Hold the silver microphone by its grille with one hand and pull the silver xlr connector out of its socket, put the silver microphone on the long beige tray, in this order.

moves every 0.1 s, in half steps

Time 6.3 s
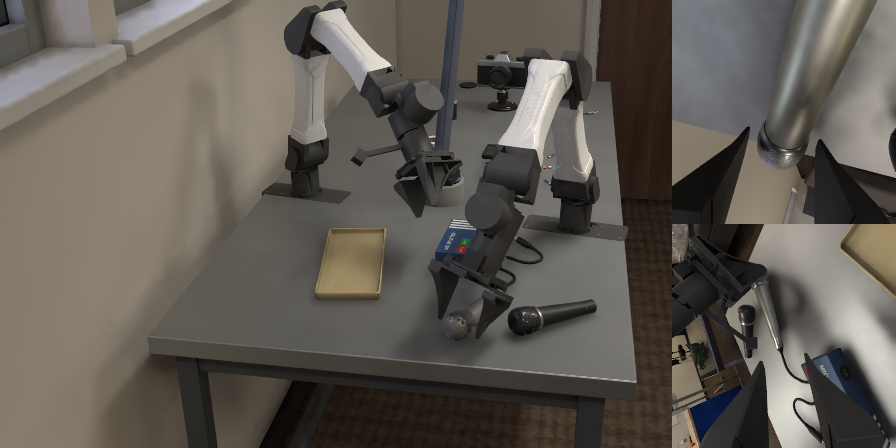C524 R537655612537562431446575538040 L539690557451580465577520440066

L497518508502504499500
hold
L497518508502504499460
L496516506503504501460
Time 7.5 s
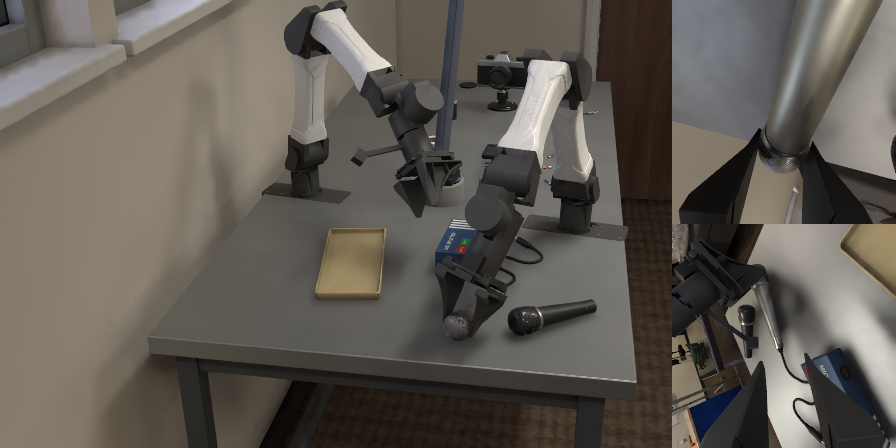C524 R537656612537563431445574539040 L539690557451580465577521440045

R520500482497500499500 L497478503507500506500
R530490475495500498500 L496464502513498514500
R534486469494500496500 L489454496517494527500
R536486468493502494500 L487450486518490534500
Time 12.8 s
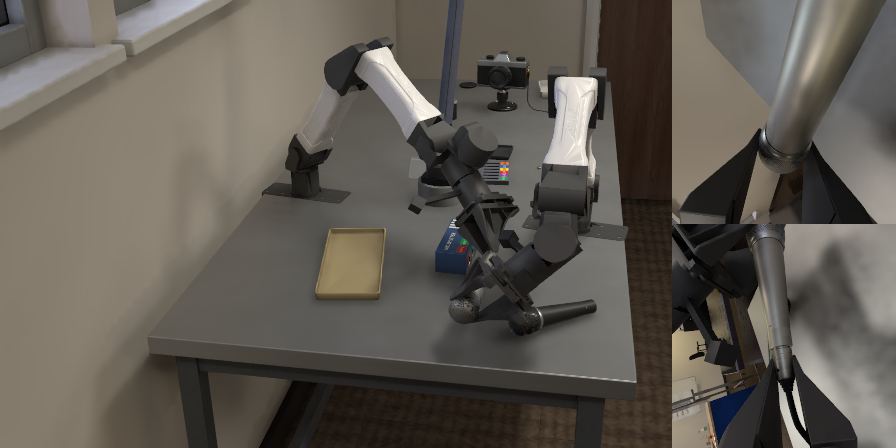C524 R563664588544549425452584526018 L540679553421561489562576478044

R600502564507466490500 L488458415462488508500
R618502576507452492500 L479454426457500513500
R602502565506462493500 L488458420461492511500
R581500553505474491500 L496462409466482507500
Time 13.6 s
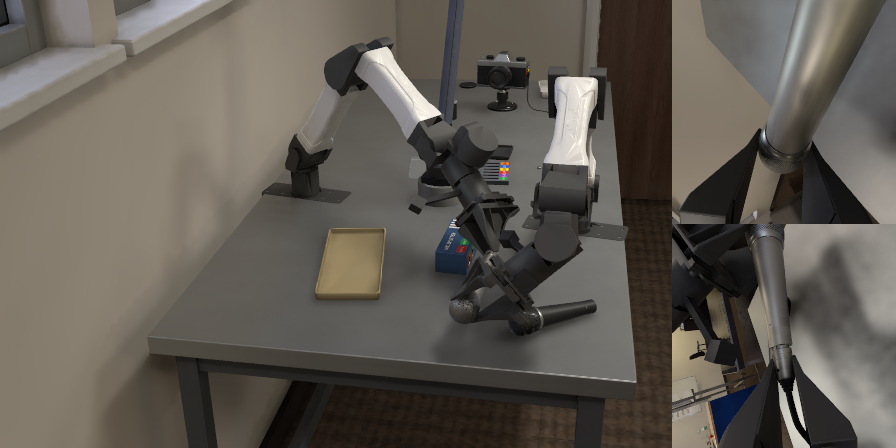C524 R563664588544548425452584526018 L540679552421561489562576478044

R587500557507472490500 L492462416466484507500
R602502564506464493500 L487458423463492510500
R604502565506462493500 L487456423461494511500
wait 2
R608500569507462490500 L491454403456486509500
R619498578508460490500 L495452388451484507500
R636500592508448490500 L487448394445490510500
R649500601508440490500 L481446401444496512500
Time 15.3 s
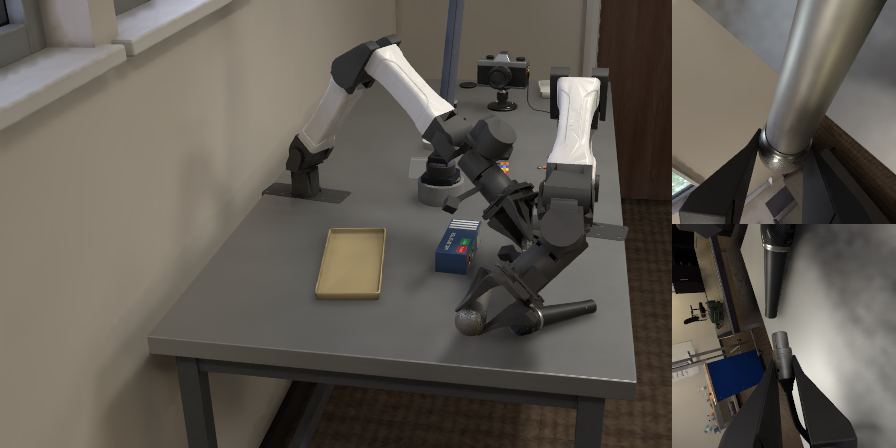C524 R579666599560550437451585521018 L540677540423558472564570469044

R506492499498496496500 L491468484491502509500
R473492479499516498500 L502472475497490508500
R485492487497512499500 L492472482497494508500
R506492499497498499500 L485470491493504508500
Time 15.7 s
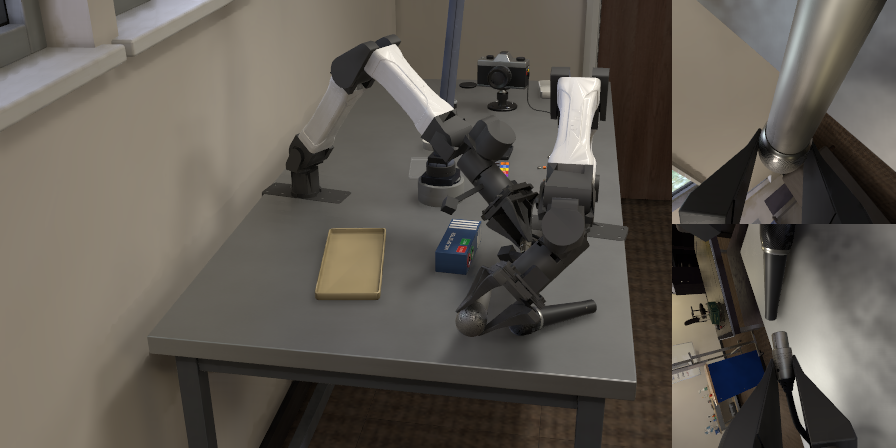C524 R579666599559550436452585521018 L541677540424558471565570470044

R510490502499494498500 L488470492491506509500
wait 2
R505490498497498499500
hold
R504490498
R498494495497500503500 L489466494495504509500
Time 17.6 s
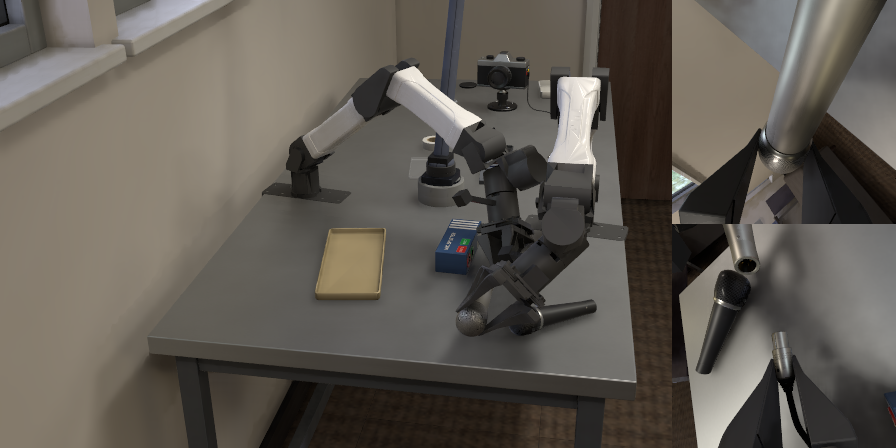C524 R568680593507572431416542535018 L541677540424558471565570469044

R497538497505506522500
R499532498502504514500
R500524500500502509516
hold
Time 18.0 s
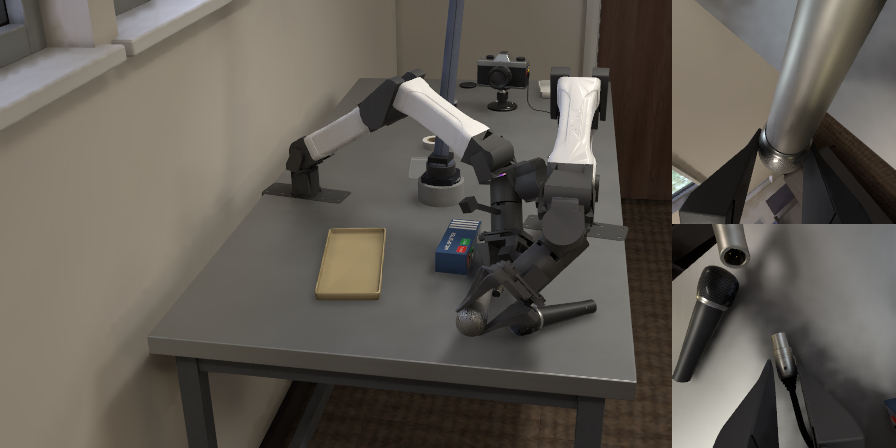C524 R568683592503573431415538537033 L541677540424558471565570469044

R501510502 L488464499
R491508509 L482460508
R491494513 L474454521493500508500
R480468520 L458442548487498506500
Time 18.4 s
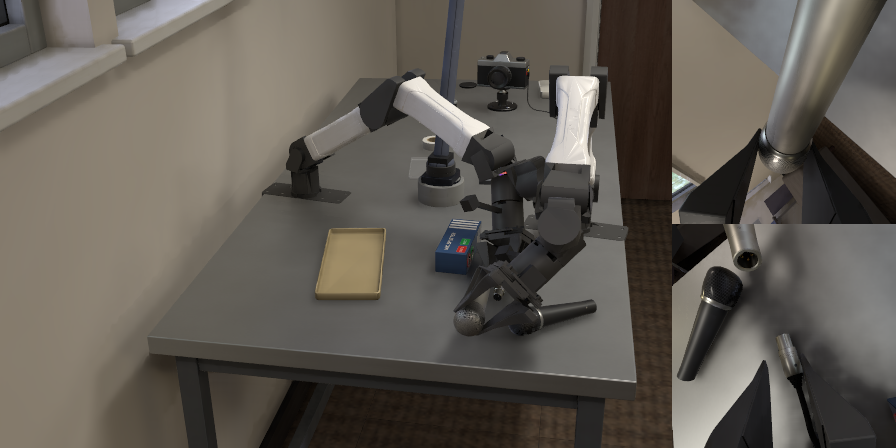C524 R568683592502573432415536537034 L539677542424558470565569470044

R469440534503500503500 L441428573483496506500
R455416551500494496500 L427418586481496506500
R445406567498488486500 L423418588479494507500
R442414579498484481500 L422428590480492505500
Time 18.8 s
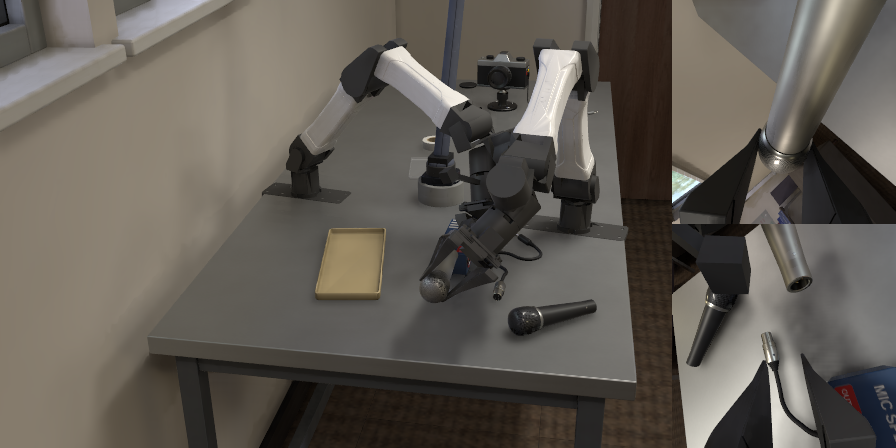C524 R558671602507574433414539534034 L527670560427558464568565467044

R440432585500484480500 L422440595481490502500
R434452587501486484500 L420450596483490501500
R426464589503488488500 L420454594483490501500
R424470589504488489500 L421462591485488500500
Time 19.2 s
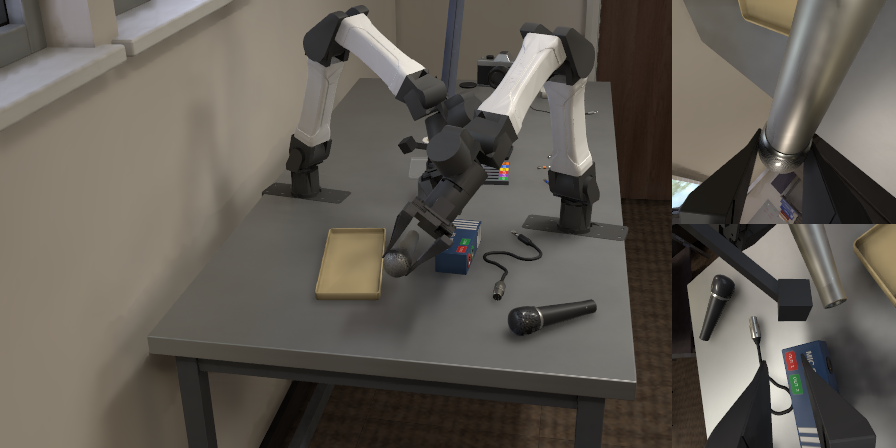C524 R546661619520573435416547527034 L514670579435562456576557467044

R423472592502490490500 L422468590486486498500
R425474591501490488500 L425480591488486492500
R424478589500492491500 L429494590491486489500
R425482591501492493500 L432510577493486484500
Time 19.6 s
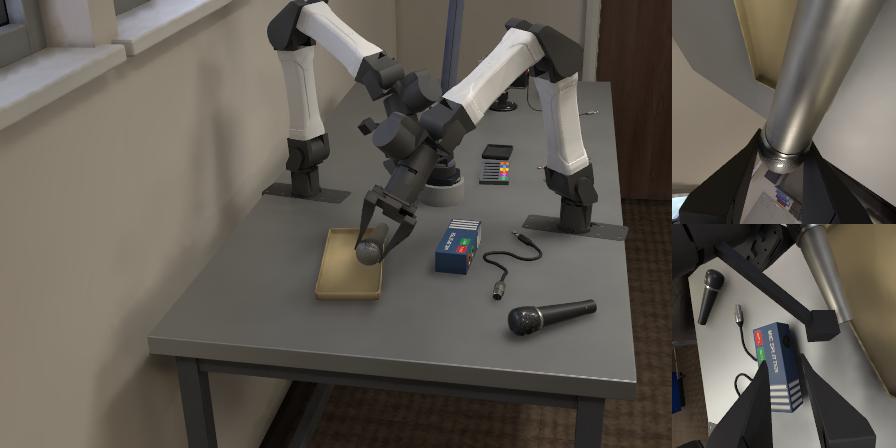C524 R532656636527572436418552523034 L503675598449569448586543472044

R422488595504492494500 L433528561494484483500
R424494594505492496500 L447540544496488486500
R429500590505492498500 L461542526498492495500
R446504571 L475532512497496499500
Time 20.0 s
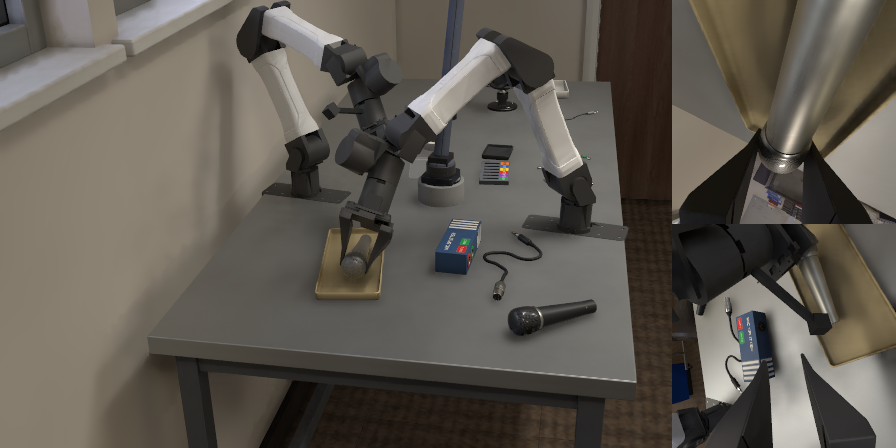C524 R518652653532571437420556521034 L498687608463575446593529476044

R466508551504494500500 L483518501497496503500
R485510531504494500500 L487508495497498503500
L493512494498498501500
R498510510 L494514496
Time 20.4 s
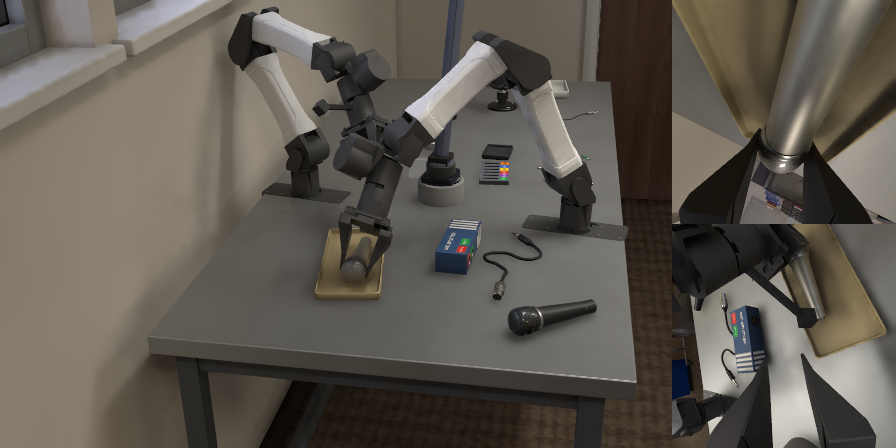C524 R515652657534571438420556520034 L498688608463576446593529477044

hold
hold
L494508496498498501510
L493502494498498501518
L493498494
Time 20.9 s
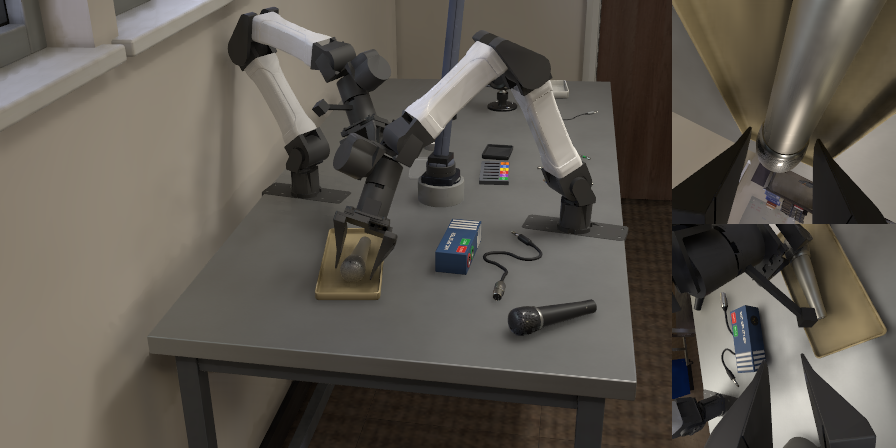C524 R515652657534571438420556520034 L498688608463576446593529477062

L492494497
L498488495
L502480495
L509460500
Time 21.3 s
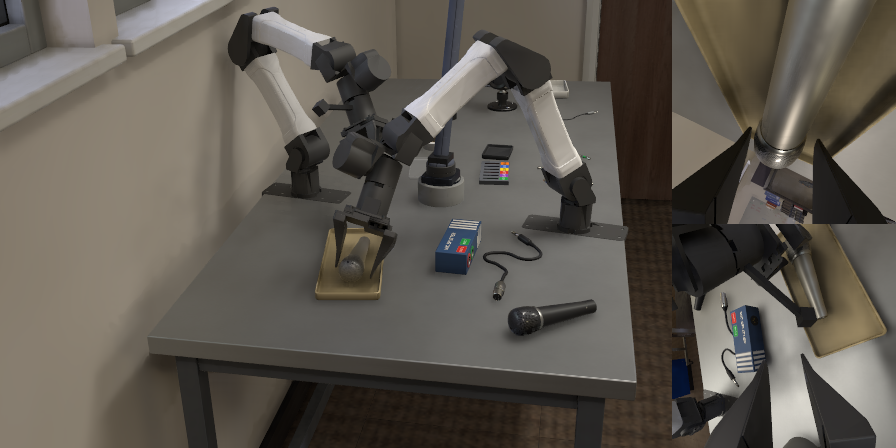C524 R515652657534571438420556520034 L498687608464576446593528477062

L512436503498502505500
L514420502500508515500
L513420505503516525500
L523432507508520527500
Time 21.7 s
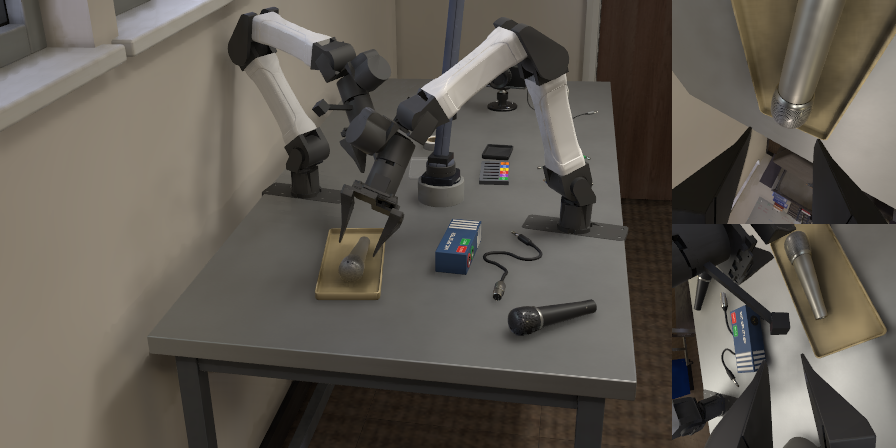C524 R515652657534571438420556520034 L501675609453573450588538471062

L527442512511522524500
L532444516512522521500
L533442520511522519500
L531450519507518516500
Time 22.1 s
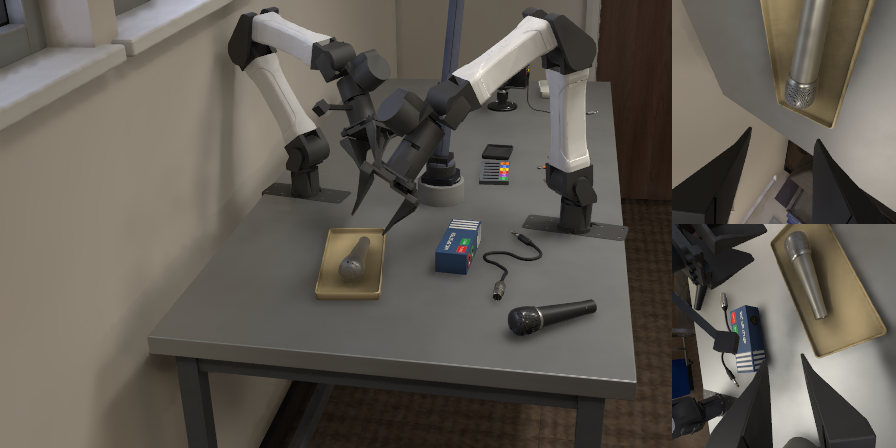C524 R515652657534571438420556520034 L506665612437569463578551464062

L524462513505512511500
L518480510502508505500
hold
hold
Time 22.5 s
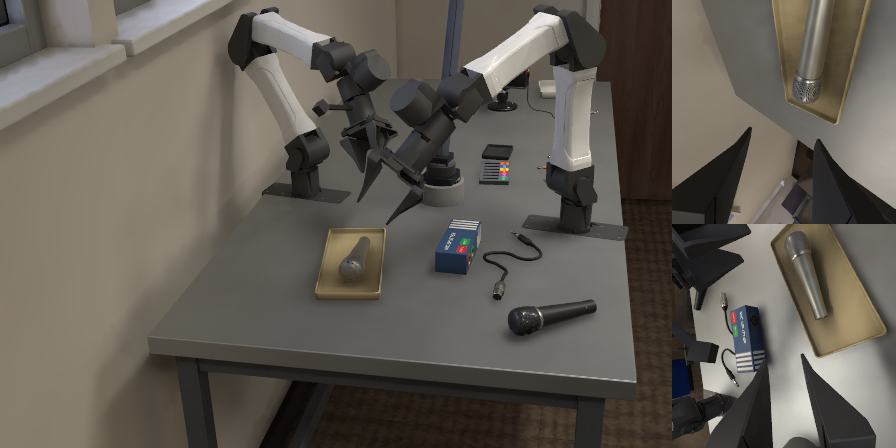C524 R515652657534571438420556520034 L508661613434567467574555461062

hold
hold
hold
hold
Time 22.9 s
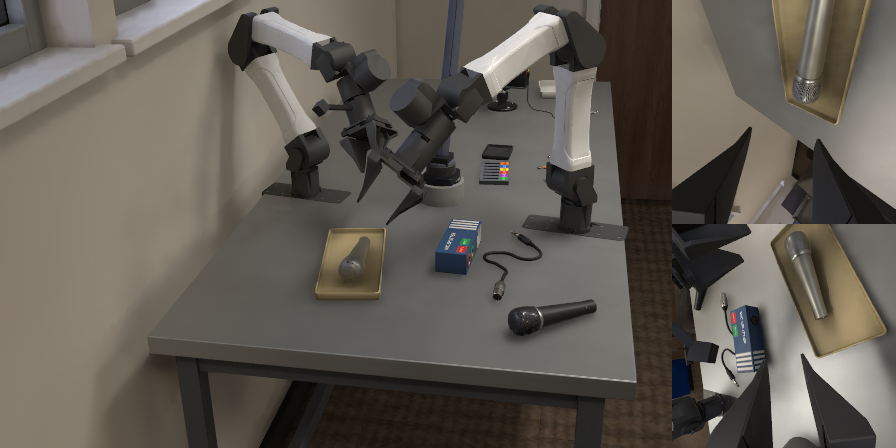C524 R515652657534571438420556520034 L508661613434567466574555461062

hold
hold
hold
hold
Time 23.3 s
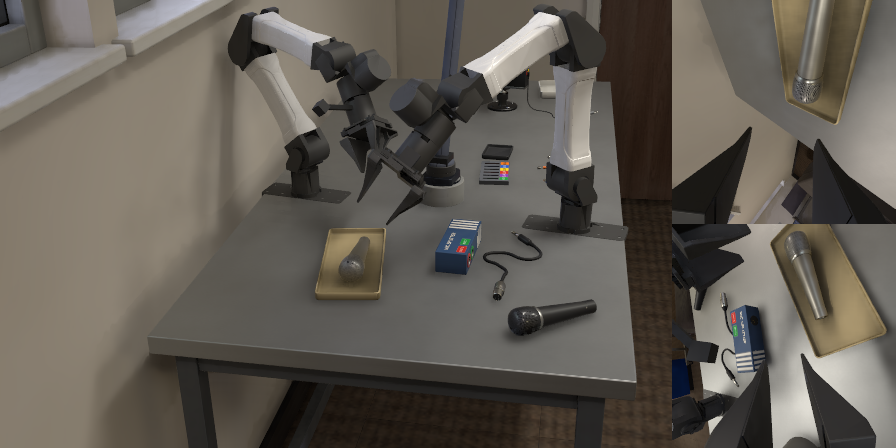C524 R515652657534571438420556520034 L508661613434567466574555461062

done
